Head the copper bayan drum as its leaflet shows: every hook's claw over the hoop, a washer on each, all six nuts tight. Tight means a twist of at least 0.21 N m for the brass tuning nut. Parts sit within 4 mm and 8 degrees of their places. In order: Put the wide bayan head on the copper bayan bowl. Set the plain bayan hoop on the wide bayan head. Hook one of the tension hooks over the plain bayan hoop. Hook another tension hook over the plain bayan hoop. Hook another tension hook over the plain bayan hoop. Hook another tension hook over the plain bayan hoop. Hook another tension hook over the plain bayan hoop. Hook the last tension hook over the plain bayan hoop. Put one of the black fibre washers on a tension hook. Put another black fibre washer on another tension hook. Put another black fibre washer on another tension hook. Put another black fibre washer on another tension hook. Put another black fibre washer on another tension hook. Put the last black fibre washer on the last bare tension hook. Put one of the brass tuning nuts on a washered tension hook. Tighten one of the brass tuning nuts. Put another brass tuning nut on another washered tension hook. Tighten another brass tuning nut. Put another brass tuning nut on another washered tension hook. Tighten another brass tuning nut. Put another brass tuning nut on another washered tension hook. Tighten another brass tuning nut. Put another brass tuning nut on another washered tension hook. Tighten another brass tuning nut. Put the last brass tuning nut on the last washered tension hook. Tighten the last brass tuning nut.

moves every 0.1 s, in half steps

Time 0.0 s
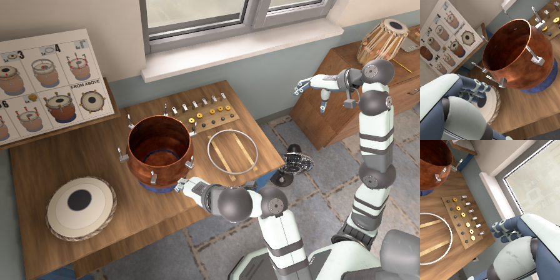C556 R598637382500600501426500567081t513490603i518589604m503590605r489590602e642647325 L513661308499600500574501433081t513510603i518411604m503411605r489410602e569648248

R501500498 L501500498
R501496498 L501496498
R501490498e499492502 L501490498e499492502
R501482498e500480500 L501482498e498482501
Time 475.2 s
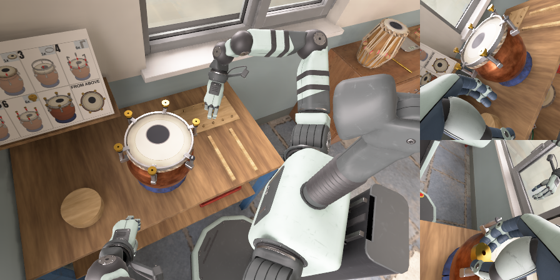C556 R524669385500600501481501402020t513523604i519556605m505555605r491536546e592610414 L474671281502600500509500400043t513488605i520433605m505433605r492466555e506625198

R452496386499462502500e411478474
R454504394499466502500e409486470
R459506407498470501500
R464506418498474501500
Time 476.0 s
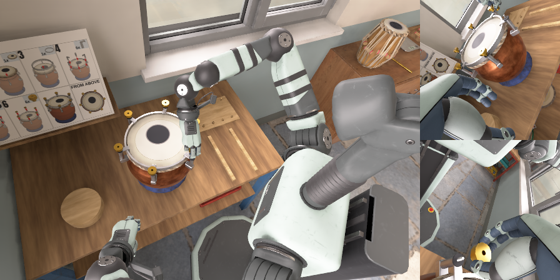C556 R508672350500600500521500402020t512523604i521556605m505555605r491536546e562605401 L474671281502600500509500400043t513488605i520433605m505433605r492466555e506625198

R500514494500498500500
hold
hold
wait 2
R503498503
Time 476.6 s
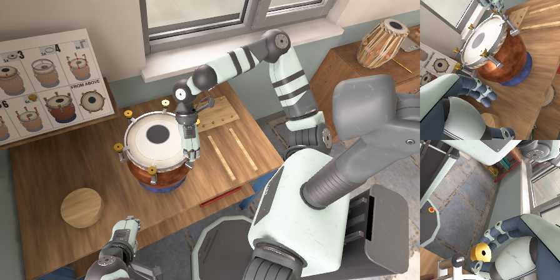C556 R508673349500600500522500402020t512523605i521555605m505555605r491536546e561605400 L474671281502600500509500400043t513488605i520433605m505433605r492466555e506625198

R503500505
hold
hold
Rt502516495
hold
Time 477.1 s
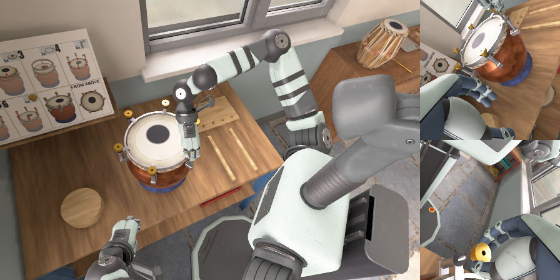C556 R508674349500600500522500402020t512523604i521555605m505555605r491536546e561606401 L474671281502600500509500400043t513488605i520433605m505433605r492466555e506625198

R504500501
R506500507499500498500
R509502510499500496500
R508504508
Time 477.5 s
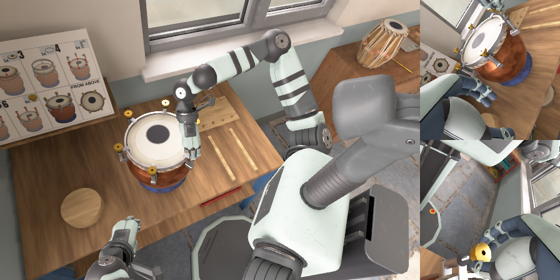C556 R509674350502600500522500402020t512523604i521555605m505555605r491536546e562606401 L474671281502600500509500400043t513488605i520433605m505433605r492466555e506625198

R508506506499500498500
R506506507499500498500
R505508505499500498500t503516495
R502508499
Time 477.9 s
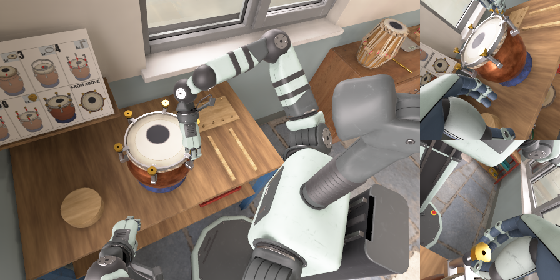C556 R510676351503600500521499402020t513523604i521556605m505555605r491536546e562606402 L474671281502600500509500400043t513488605i520433605m505433605r492466555e506625198

R501506496
R501504496
R501502498
R501502498
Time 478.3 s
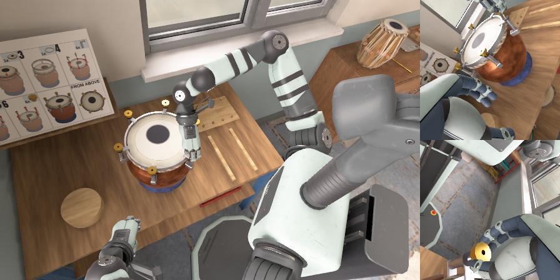C556 R509677351503600500522499402020t514523604i521556605m505555605r491536546e561607401 L474671281502600500509500400043t513488605i520433605m505433605r492466555e506625198

R501502498
R501502498
R502504499
R502504501
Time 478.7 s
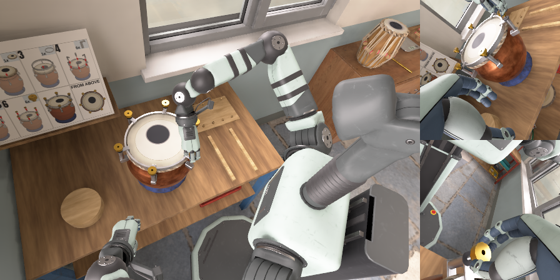C556 R509678350503600500521499402020t514523604i521556605m505555605r491536546e560607401 L474671281502600500509500400043t513488605i520433605m505433605r492467555e506625198

R504506501
R504508501
hold
hold
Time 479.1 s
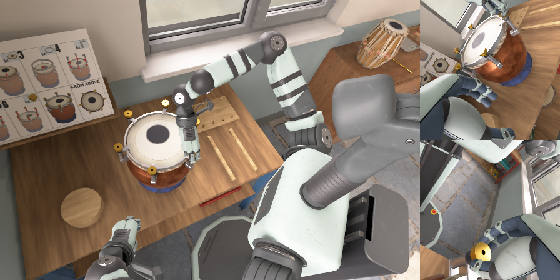C556 R509679350503600500522499402020t514523604i521556605m505555605r491536546e560608401 L474671281502600500509500400043t513488605i520433605m505433605r492466555e506625198

R502500499
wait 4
Rt501511497i498494498m500495498
Rt500503499i499498499m500498499
Rt500499500i500501500m500501500
hold
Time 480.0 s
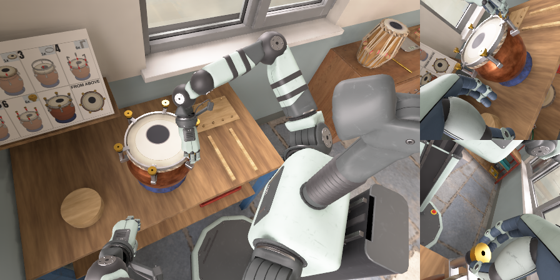C556 R509680350503600500522499402024t513520605i521557605m505556605r491536546e560608401 L474671281502600500509500400043t513488605i520433605m505433605r492466555e506625198

R502500499i500501500m500501500
Rt501500500i500501500m500501500
Rt500497500i500504500m500504500
Rt500496500
hold
Rt500499500i500502500r500499503
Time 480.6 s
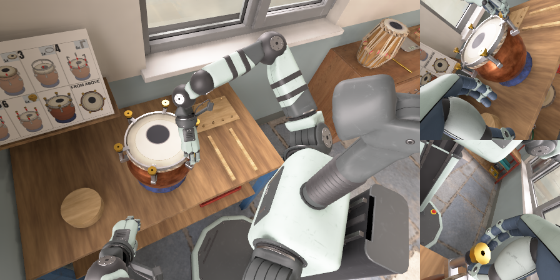C556 R509680350503600500522499402031t513517605i521560605m505560605r491536546e559608401 L474671281502600500509500400043t513488605i520433605m505433605r492467555e506625198

R508498500m500501500r501498505
R528500495499500504500t499501500i499500500r501498506
R540502496500500508500t499503500i499497500m500498500r500499507e531506525
R531500517i499498500m500499500e526506520
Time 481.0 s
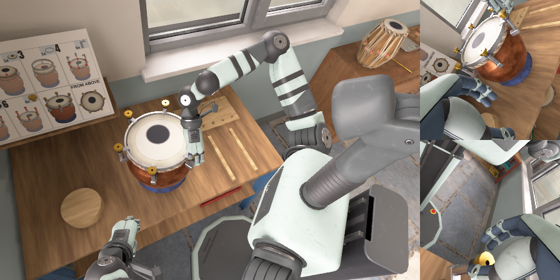C556 R513680349500600500522499402031t513517605i520561605m505560605r492534553e563608404 L474671281502600500509500400043t513488605i520433605m505433605r492466555e506625198

R502498532t500508498i499497499m500497499r500500501
R452500515t501512498i499495499m500495499r500500497
R422500487t500501500i500499500m500499500r500500501
R446500468t500499500r500500501
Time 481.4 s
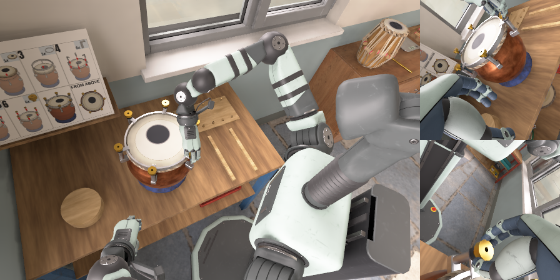C556 R506680351500600499522499402022t513526603i521563606m506559605r491534553e558609401 L475671281502600500509500400043t513488605i520433605m505433605r492466555e506625198

R496502468t500501500i499493499m500497499r500501500
R552500486t500497501i500498500m500499500r500500501
R578496513
R560498534
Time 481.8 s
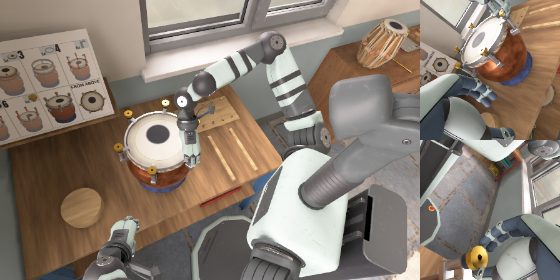C556 R511680349499600500521500402029t504515604i520557605m505557605r491534555e562608404 L473671281502600500509500400043t513488605i520433605m505433605r492466555e506625198

R519498534t509506500
R454498512t503503499
R420502486e432508460
R442502469e449510472
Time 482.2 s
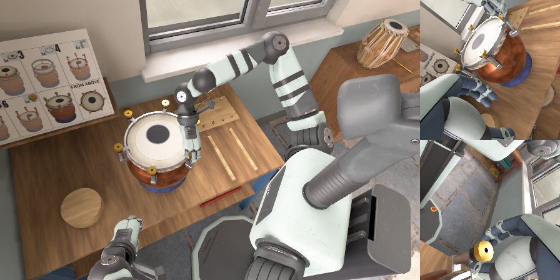C556 R507680351500600500522500402028t513521604i521562606m506560606r491534556e558609401 L475671281502600500509500400043t513488605i520433605m505433605r492466555e506625198

R496502468e486508495
R553500488
R578496515
R558496532
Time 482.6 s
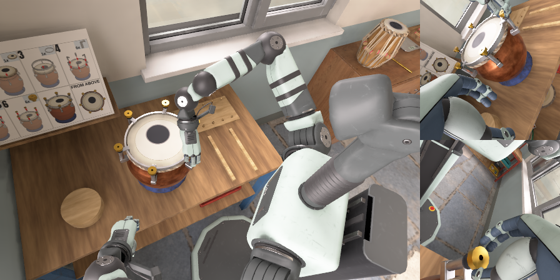C556 R511680349500600500521500402030t507515604i520557605m505557605r491534556e562609404 L474671281502600500509500400043t513488605i520433605m505433605r492466555e506625198

R515498533t507507500
R452500513t502503500
R418500486t500501500
R444502469
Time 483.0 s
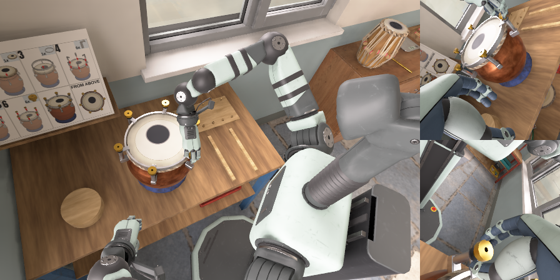C556 R506680351500600500522500402028t513521604i521563606m506560606r491534556e558609401 L475671281502600500509500400043t513488605i520433605m505433605r492466555e506625198

R498502468
R553500488
R578496513e551504538
R558498532e543506530
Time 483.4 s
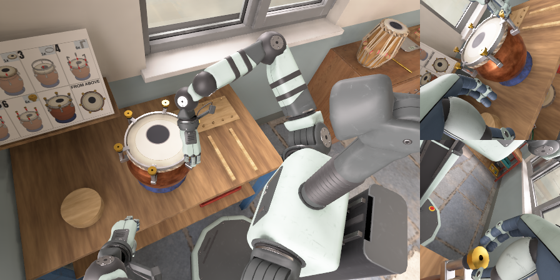C556 R511680349500600500521500402031t506514604i520557605m505557605r491534556e562609404 L474671281502600500509500400043t513488605i520433605m505433605r492466555e506625198

R515498533t508508500
R452498513t502503500
R420500486
R442502469
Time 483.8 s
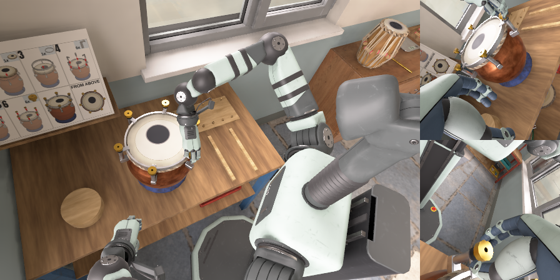C556 R506680351500600500522500402028t513521604i521563606m506560606r491534556e558609401 L475671281502600500509500400043t513488605i520433605m505433605r492466555e506625198

R496502468
R553500488
R579496509
R558498510500500500500
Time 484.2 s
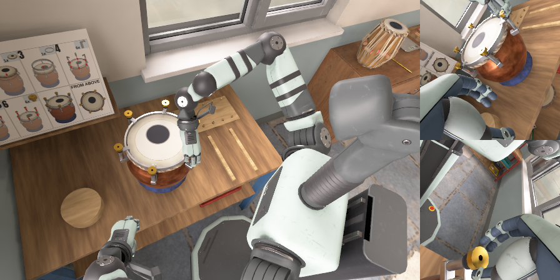C556 R511680349499600500521500402031t506514605i520557605m505557605r491534556e562609404 L474671281502600500509500400043t513488605i520433605m505433605r492466555e506625198

R527498501t508508500
hold
Rt501501500
hold
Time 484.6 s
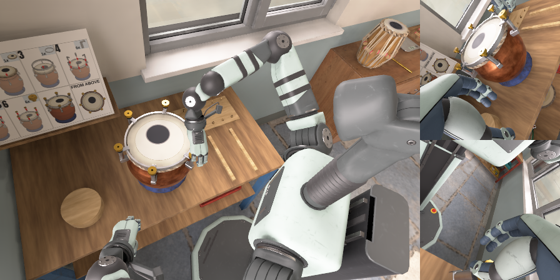C556 R514680348500600500522500402024t513521605i520557605m505557605r491534556e564609405 L474671281502600501509500400043t513488605i520433605m505433605r492467555e506625198

Rt499500500
hold
R505498503
hold
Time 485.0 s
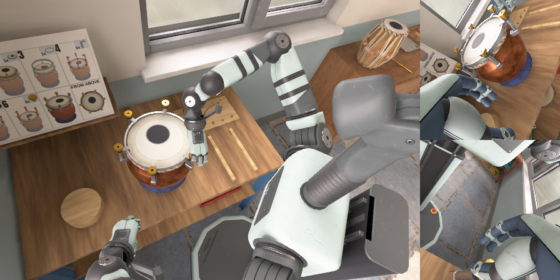C556 R515680349500600500522500402024t513521605i520557605m505557605r491534556e564609405 L474671281502600500509500400043t513488605i520433605m505433605r492466555e506625198

hold
hold
R503500503
R503500520
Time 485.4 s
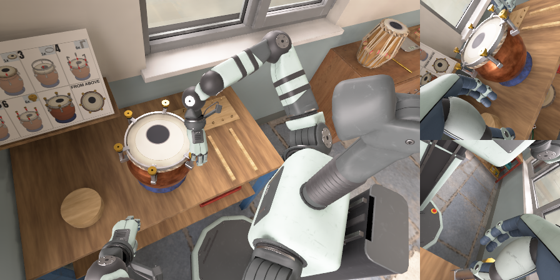C556 R515680350500600500522500402024t513521605i520557605m505557605r491534556e564609405 L474671281502600500509500400043t513488605i520433605m505433605r492466555e506625198

R494498534e502506506
R457498517
R425500490
R441500470
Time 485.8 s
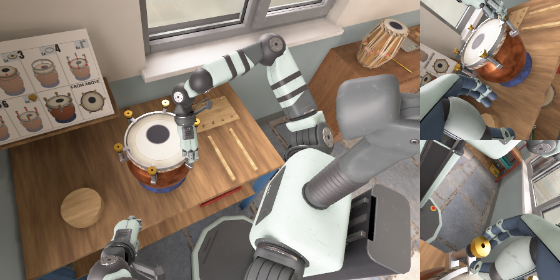C556 R505680351500600500522500402028t513521605i521563606m506559606r491534556e558610402 L475671281502600500509500400043t513488605i520433605m505433605r492466555e506625198

R489500466m499495499
R545500484m500499500
R577498511
R562498531
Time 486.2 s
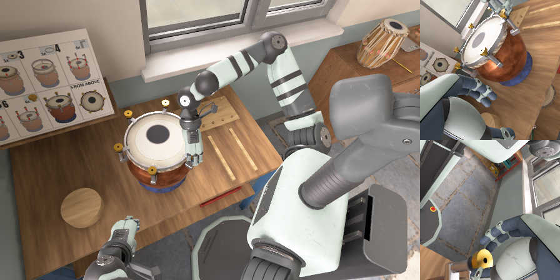C556 R513681350500600500521500402028t509517605i520557605m505557605r491534556e562610404 L474671281502600500509500400043t513488605i520433605m505433605r492466555e506625198

R522498536t507506500
R458498515
R418500488t501501500
R439502470
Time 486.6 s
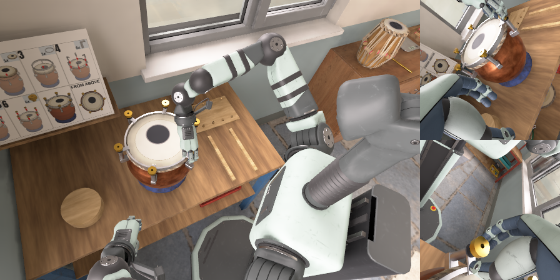C556 R505680351500600500522500402027t513521605i521562606m506559606r491534556e558609401 L474671281502600501509500400043t513488605i520433605m505433605r492466555e506625198

R490502468m499495499
R548500485m500499500e524508523
R579496510
R562498531
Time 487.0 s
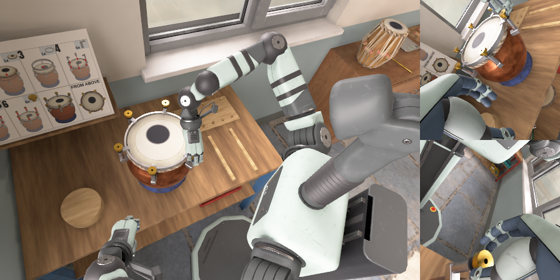C556 R513680350500600500522500402028t510517605i520557605m506557605r491534556e562610405 L474671282502600500509500400043t513488605i520433605m505433605r492466555e506625198

R520498536t506507499
R456498515t502503500
R418502488t500501500
R438502469
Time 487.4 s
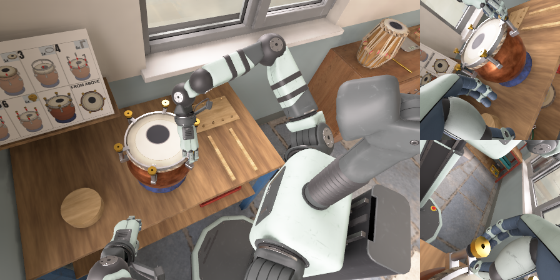C556 R505680351500600500522500402027t513522605i521562606m506560606r491534556e558610402 L474671281502600501509500400043t513488605i520433605m505433605r492467555e506625198

R487502466m499495498
R548500485
R579496510e552506540
R560496532t502501500
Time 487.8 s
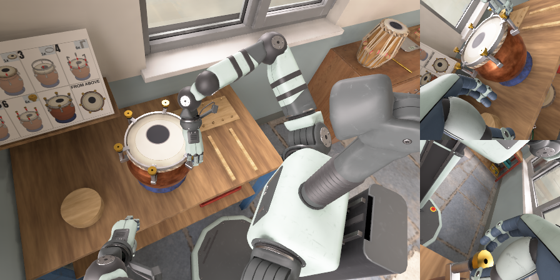C556 R513681350500600500522500402028t509517605i520557605m505557605r491534556e562610405 L474671282502600500509500400043t513488605i520433605m505433605r492466555e506625198

R520498536t507507500m500501501
R458500515
R418500488t501501500
R438500469m499495499
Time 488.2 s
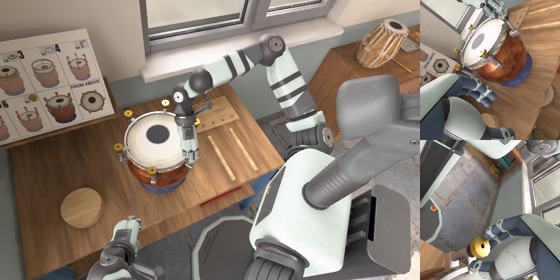C556 R505680351500600500522500402027t513522605i521563606m506560606r491534556e558610402 L474671281502600501509500400043t513488605i520433605m505433605r492466555e506625198

R489502466m499495498
R548502485m500498499
R578498513
R562496531
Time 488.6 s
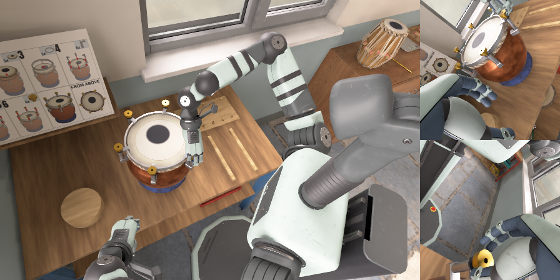C556 R513681350500600500522500402028t510517605i520557605m506557605r491534556e562610405 L474671282502600500509500400043t513488605i520433605m505433605r492466555e506625198

R522498536t506506499
R456498515e466504482
R417502491t500501500e432508460
R429502488
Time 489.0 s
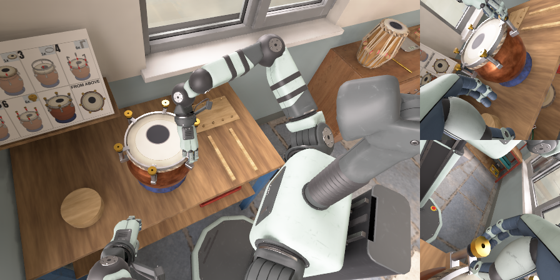C556 R505680351500600500522500402028t513521604i521564606m506560605r491534556e558611402 L474671281502600501509500400043t513488605i520433605m505433605r492466555e506625198

Rm499495499
hold
R509496502
R509496496
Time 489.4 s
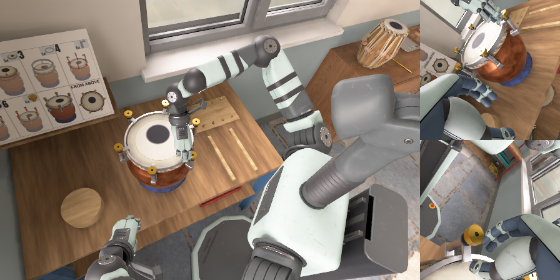C556 R503681352500600500521500402024t513521605i520558605m505557605r491534556e556611401 L474671282502600500509500400043t513488605i520433605m505433605r492466555e506625198

R513496480m500501500
R525496471
R552498486
R573500510
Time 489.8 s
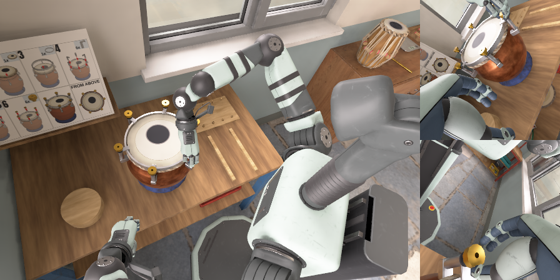C556 R510680348499600500521500402029t506516605i520557605m505558605r491534556e559611403 L473671281502600501509500400043t513488605i520433605m505433605r492466555e506625198

R558500531
R522498538t507508499
R461498516t502503499
R420498488500500500500t501500500
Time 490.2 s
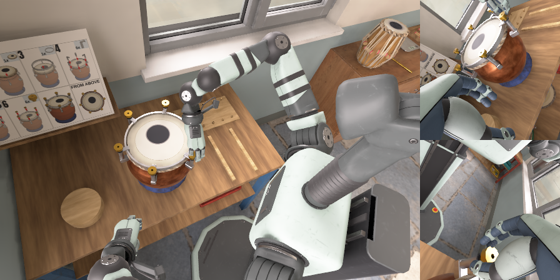C556 R510680353500600500522500402027t513522604i520558605m507565606r491534556e563610405 L475671281502600500509500400043t513488605i520433605m505433605r492466555e506625198

R438500469t500499500m499495499
R487502466m499494499e482510494
R546500486m500498500
R580498512
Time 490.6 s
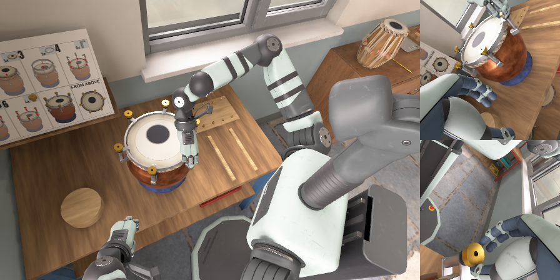C556 R509680348499600500521500402028t507516605i520558605m505557605r491534556e559611403 L473672281502600500509500400043t513488605i520433605m505433605r492466555e506625198

R562498531m500501500
R520498536t506507500
R458498515t502503500
R418500488t500501500
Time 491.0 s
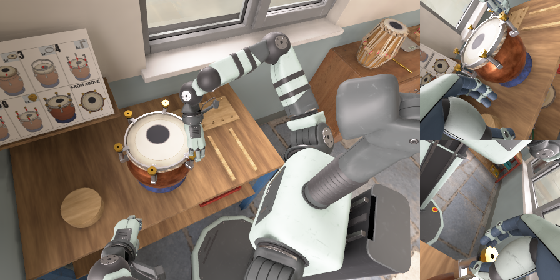C556 R510680353500600500522500402028t513521605i520558606m507565607r491534556e563611405 L475671281502600500509500400043t513488605i520433605m505433605r492466555e506625198

R438500469m499495499
R489502466m499494499
R548500485m500498500
R578498513e552508540
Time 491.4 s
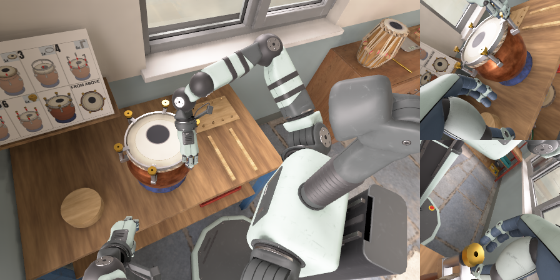C556 R509680348499600500521500402027t505518604i520558605m505557605r491534556e559611403 L473672281502600500509500400043t513488605i520433605m505433605r492466555e506625198

R562498531m500501500
R524498537t509507500
R459498517
R418500488t501501500
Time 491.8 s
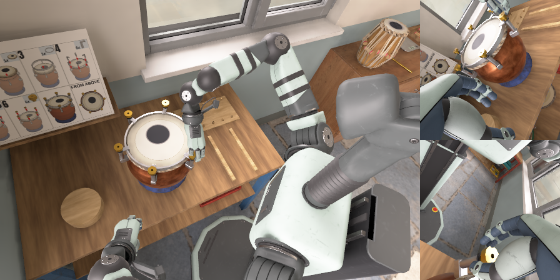C556 R510680353500600499522499402028t513521604i520558606m507565607r491534556e563611406 L475671281502600500509500400043t513488605i520433605m505433605r492466555e506625198

R438500469m499495499
R487500466m499493498
R548500485m500498500
R579498510
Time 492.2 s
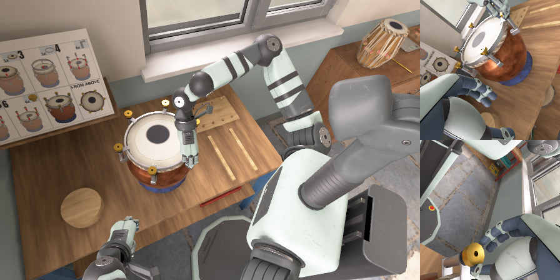C556 R509680348499600500521500402029t507516605i520558605m505557605r491534556e559611403 L473672281502600500509500400043t513488605i520433605m505433605r492466555e506625198

R562498531e545506532
R520498536t506505499i500502500m500502500e518506514
R456500515t502497500i500506500m500506500
R418500488500498500500t500495500
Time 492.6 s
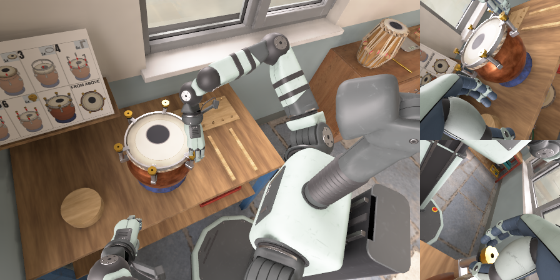C556 R510680353500600499522500402033t513519604i520561605m506566606r491534556e563612406 L475671281502600500509500400043t513488605i520433605m505433605r492466555e506625198

R441500472500488500500
R489500472500478500500
R524498488501470502500
R534496506501464502500
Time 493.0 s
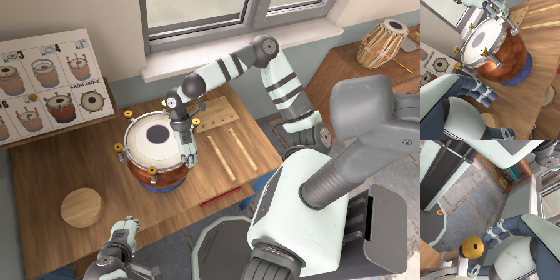C556 R507680349499600500539500408036t513516605i520564605m505564606r491534556e555609398 L474671281502600500509500400043t513488605i520433605m505433605r492466555e506625198

R528498511500462500500
R517500508500466500500
R505500505500480500500
hold
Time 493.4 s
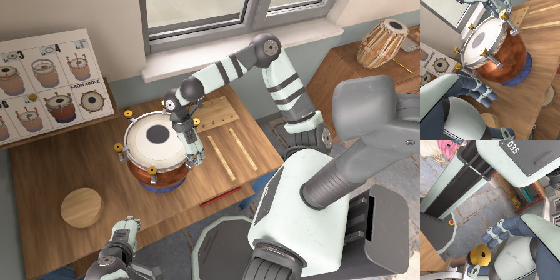C556 R509680350500600499557500418036t513516605i520564605m505564606r491534556e553605393 L474671281502600501509500400043t513488605i520433605m505433605r492466555e506625198

hold
hold
hold
hold
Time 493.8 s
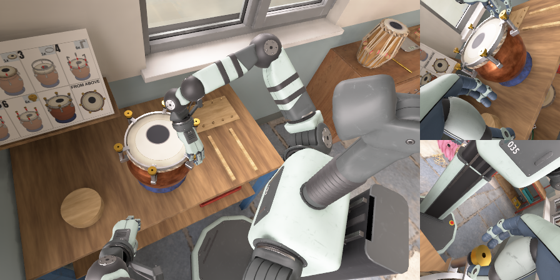C556 R510680350499600500557500418036t513516605i520564605m505564606r491534556e553605393 L474671281502600500509500400043t513488605i520433605m505433605r492466555e506625198

hold
R504500499
R504500499
hold
hold
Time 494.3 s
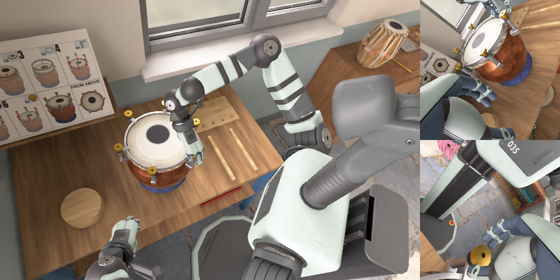C556 R510680350499600500557500418036t513516605i520564605m505564606r491534556e553605393 L474671281502600500509500400043t513488605i520433605m505433605r492466555e506625198

R500500500t500501500i500498500m500498500
R498500501t500503500
Rt500506500i500495500m500495500
R502500501i500495500m500495500
